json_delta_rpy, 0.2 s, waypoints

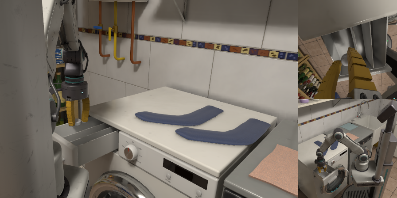R 480 3 839, 0 0 -100, -71 -71 0, 35. Camera -334 -189 1206, 95 -8 -31, -6 -100 6

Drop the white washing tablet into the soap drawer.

{"arm": {"position": {"x": 0.3, "y": -0.1, "z": 0.1}, "rotation": {"roll": 0.1, "pitch": 0.0, "yaw": 0.0}, "grip": 0.26}}
